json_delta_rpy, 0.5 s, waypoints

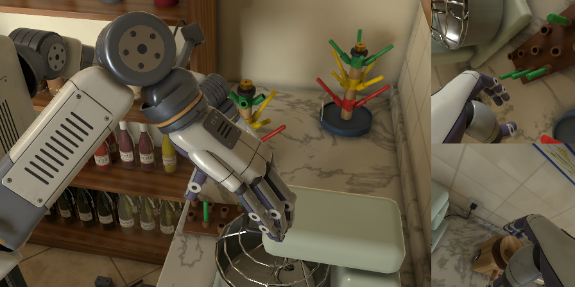R 619 -87 555, 0 0 -100, 100 0 0, 96, tips 15 -12 123, 21 106 124, 4 106 125, -13 107 122, -28 104 102. L 491 433 174, 25 60 -76, -59 72 37, 35, tips 15 -22 124, 24 -72 125, 6 -72 125, -10 -40 66, -21 -39 59. Base. Camera 740 -461 969, -28 72 -63, 93 36 -1

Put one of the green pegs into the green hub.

{"right": {"position": {"x": 0.1, "y": 0.0, "z": 0.0}}, "left": {"position": {"x": 14.0, "y": -54.7, "z": -45.5}, "rotation": {"roll": -13.9, "pitch": -17.4, "yaw": -11.0}, "thumb": {"thumb_x": 0.2, "thumb_y": 0.7, "thumb_z": 0.0}, "middle": {"middle_x": 0.0, "middle_y": -0.3, "middle_z": 0.1}, "ring": {"ring_x": 0.0, "ring_y": -0.1, "ring_z": 0.0}, "little": {"little_x": 0.4, "little_y": -0.3, "little_z": 0.1}}, "base": {"forward": 0.0, "left": 0.1, "turn_left": 0.0}}
